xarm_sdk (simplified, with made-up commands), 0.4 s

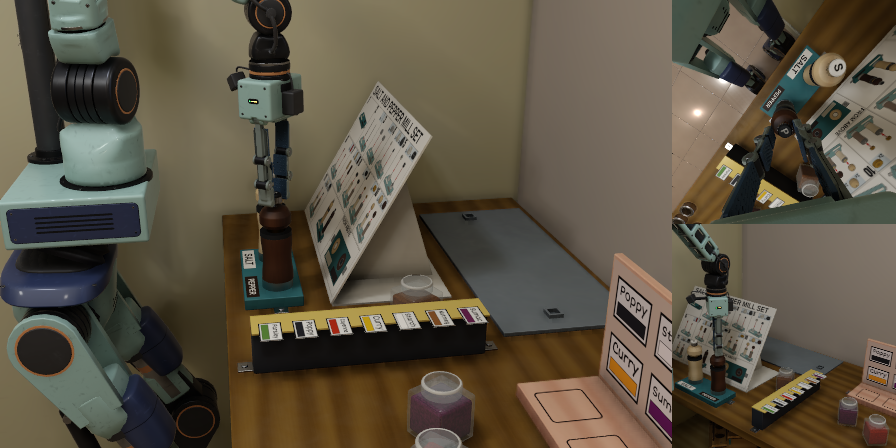R 302 -78 192, 0 -1 -100, 59 80 -1, 33. Base. Camera 235 -1287 599, 13 92 -36, 99 -14 -1
arm.set_servo_cartesian([302.2, -78.1, 192.1, -179.2, 0.3, 143.6])
arm.set_gripper_position(205)
base.move(0.0, 0.0, 0.0)

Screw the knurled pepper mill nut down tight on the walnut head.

arm.set_servo_cartesian([302.5, -76.7, 192.1, -179.2, 0.3, 143.3])
arm.set_gripper_position(2)
